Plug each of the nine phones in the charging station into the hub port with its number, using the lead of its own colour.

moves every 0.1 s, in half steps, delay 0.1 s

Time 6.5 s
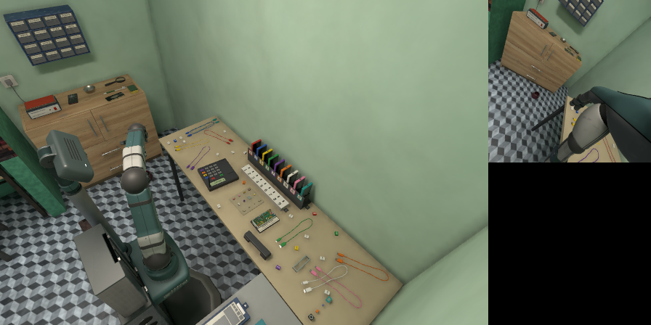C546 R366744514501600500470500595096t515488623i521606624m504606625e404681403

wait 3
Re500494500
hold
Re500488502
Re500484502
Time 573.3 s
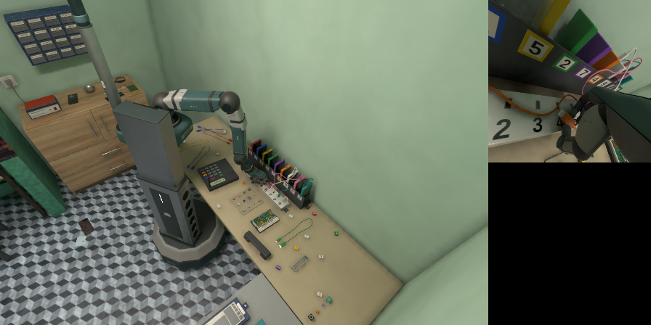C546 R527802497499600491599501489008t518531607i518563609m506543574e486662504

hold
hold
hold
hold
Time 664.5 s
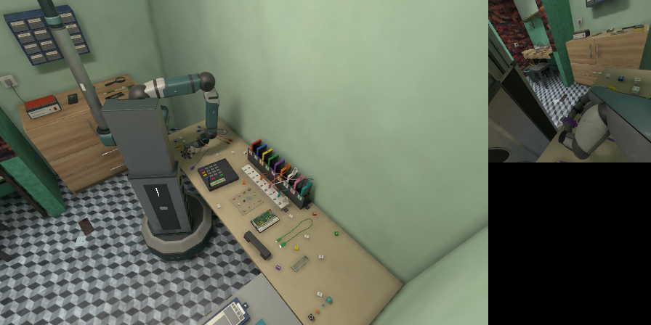C546 R411793542468561427419522554001t518537606i518559608m507545563e452669565

R529458523474530466500
R531460525474536465500
R533464525474540463500
R533466527476544462500
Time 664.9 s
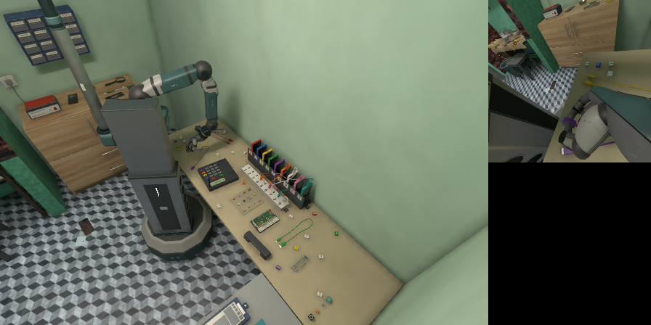C546 R417783546465554423442552563001t518537606i518559608m507545563e449654567

R533466527478546464500
R531466527480548464500
R531466529482550464500
R529466529486550465500
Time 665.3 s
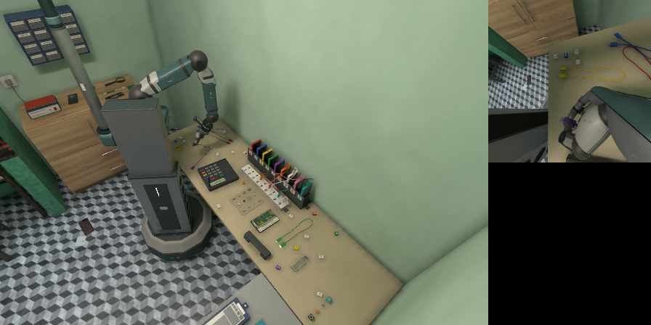C546 R424776553454552428482574565001t518537606i518559608m507545563e444641566

R527466529488550467500
R527466531491552469500i505477482
R526466535493552469500
R522466538497552470500
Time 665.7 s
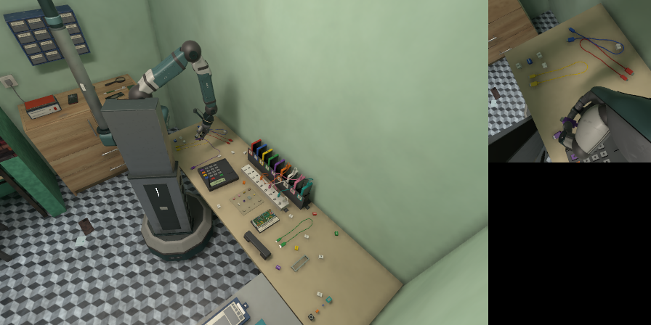C546 R430769560443559443526579556001t518537606i518559608m507545563e437629564

R520466538499552470500
R518466538503552472500
R516466541505550473500
R517466543507550475500
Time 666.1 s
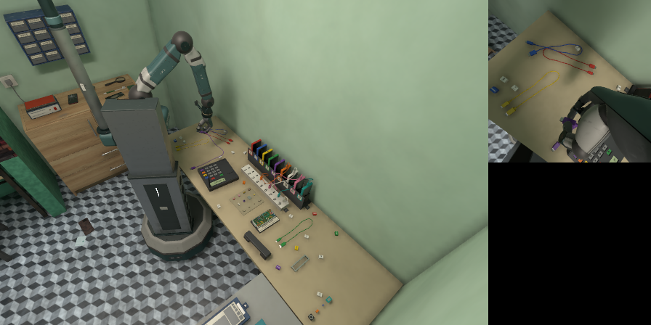C546 R435762569440572466562569537001t519537606i519559608m507545563e429619564

R517466543512550477500
R515466543514550478500
R515462545518548480500
R515456545520546480500
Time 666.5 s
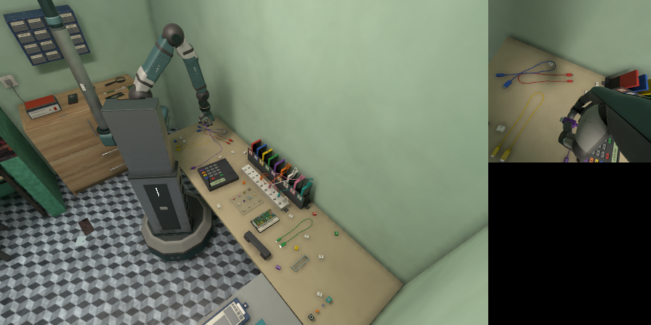C546 R438754580446584494583554514001t519537606i519559608m507545563e419611563

R512450541520540484500
R510444537519532486500
R510434535519524488500
R509422531519520488500
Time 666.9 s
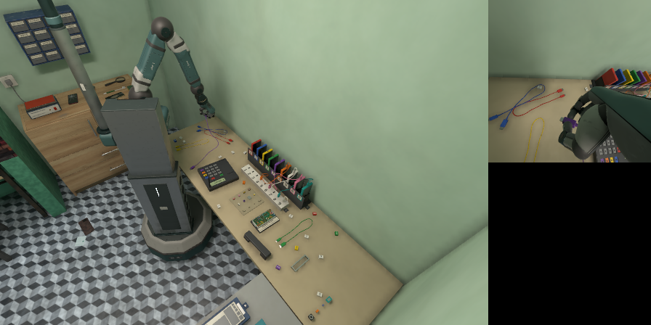C546 R443742591462589523591541493001t519537606i519559608m507545563e405601558

R507410525515510488500
R504400518507498489500
R505392514503490490500
R505390512501486490500
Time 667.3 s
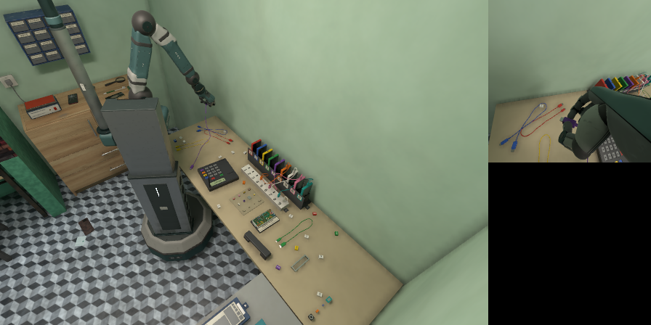C546 R445724595470590533594534491001t519537606i519559608m507545563e391595551

R512392501497482490500
R519398490493478489500
R524408483489474489500
R530420479487474489500
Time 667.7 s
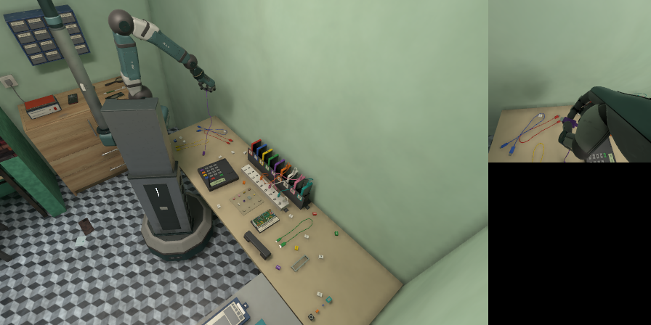C546 R447701595474593527597526503001t519537606i519559608m507545563e374592539

R541438470487476487500
R552456460485478488500
R558474456485482490500
R557490454485484490500
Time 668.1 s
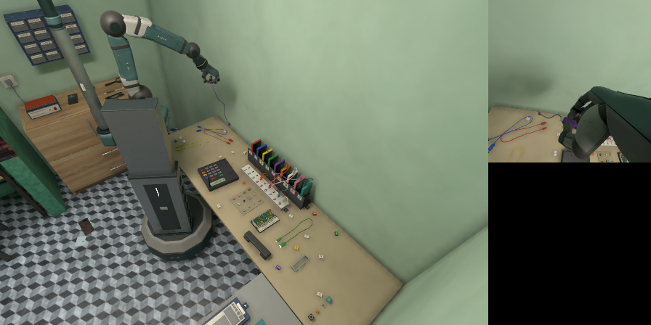C546 R456687588480597513597518518001t519537606i519559608m507545563e369592536

R554500454487486491500
R552504456487488491500
R546510461489490493500
R539512466491492495500
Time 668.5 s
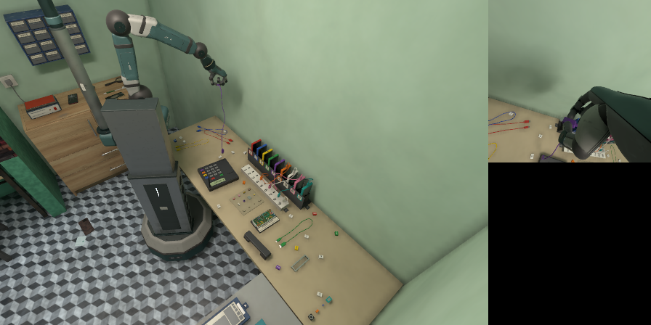C546 R468686578485599501595514527001t519537606i519559608m507545563e374592539

R528510475494494497500
R518508482496496496500
R511506487
R507504491498498498500
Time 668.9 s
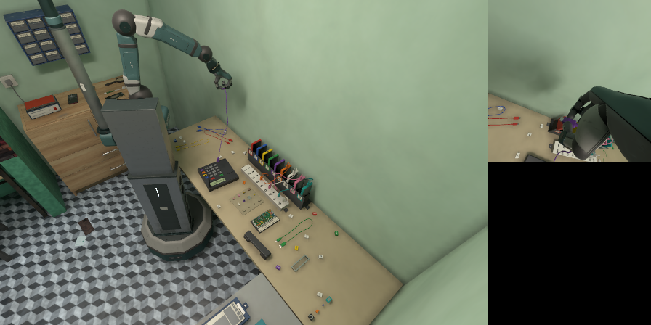C546 R474688573488599495594513531001t519537606i519559608m507545563e379592540

hold
Rt502522486
hold
hold
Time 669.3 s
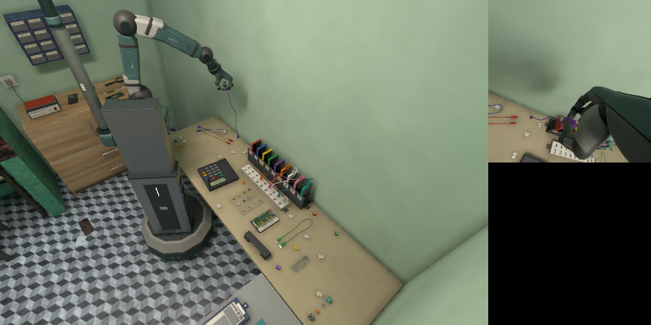C546 R475689572489599494594513532001t518537606i519559608m507545563e380592540

hold
hold
hold
hold
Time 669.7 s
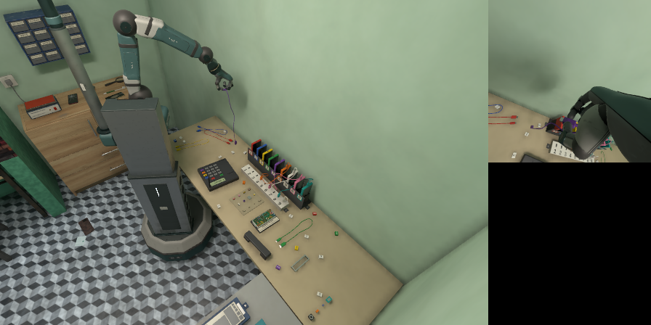C546 R475689572489599494594513532001t518536606i519559608m507545563e380592540

hold
hold
hold
hold
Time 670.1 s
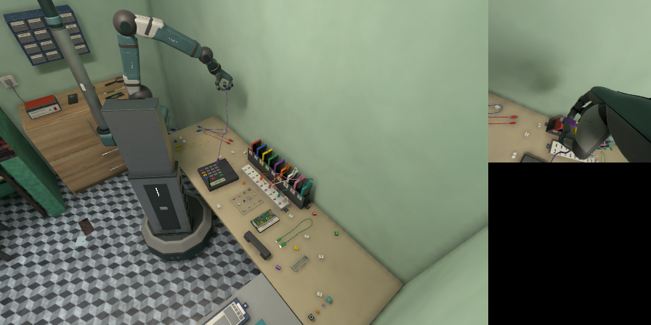C546 R475689572489599494594513532001t518536606i519559608m507545563e380592540

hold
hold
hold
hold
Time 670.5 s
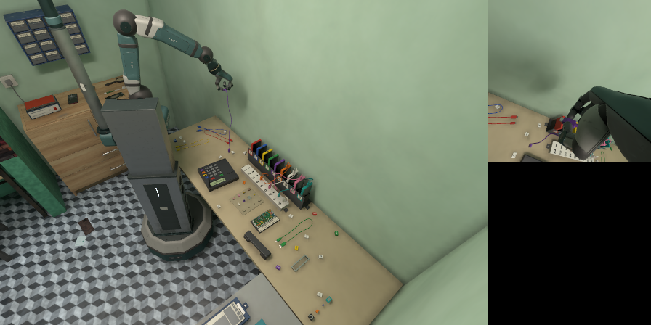C546 R475689572489599494594513532001t518536606i519559608m507545563e380592540

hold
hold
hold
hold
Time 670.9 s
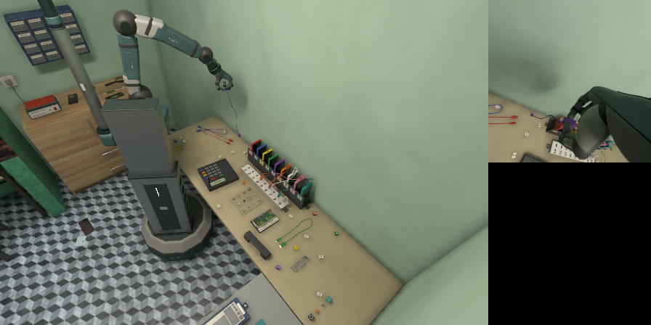C546 R475689572489599494594513532001t518536606i519559608m507545563e380592540

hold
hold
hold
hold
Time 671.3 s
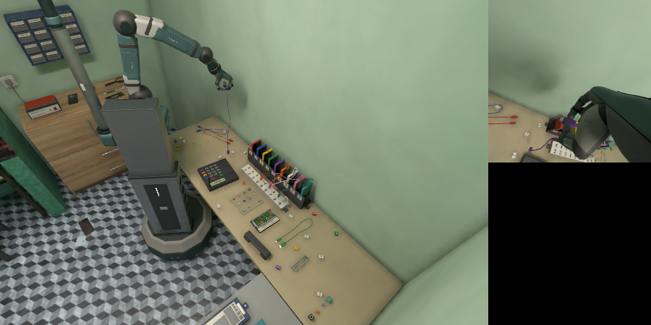C546 R475689572489599494594513532001t518536606i519559608m507545563e380592540

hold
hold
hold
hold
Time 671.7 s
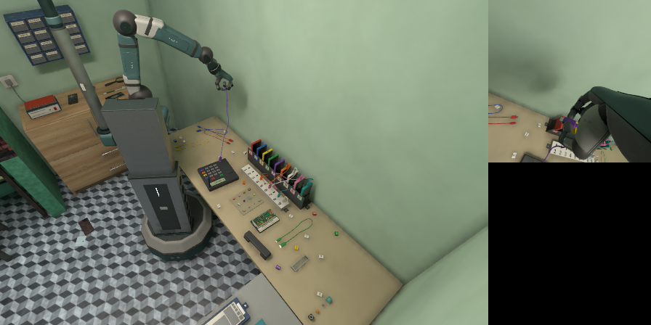C546 R475689572489599494594513532001t518536606i519559608m507545563e380592540

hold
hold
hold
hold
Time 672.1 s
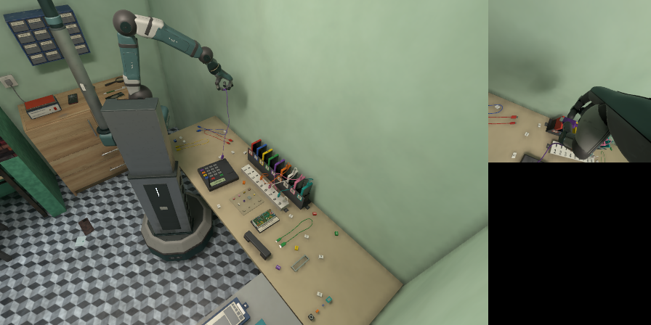C546 R475689572489599494594513532001t518536606i519559608m507545563e380592540

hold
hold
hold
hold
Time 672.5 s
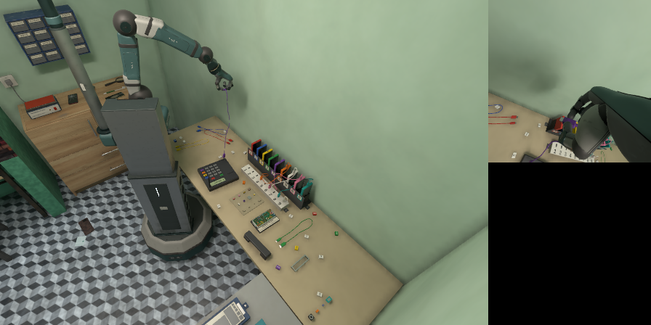C546 R475689572489599494594513532001t518536606i519559608m507545563e380592540

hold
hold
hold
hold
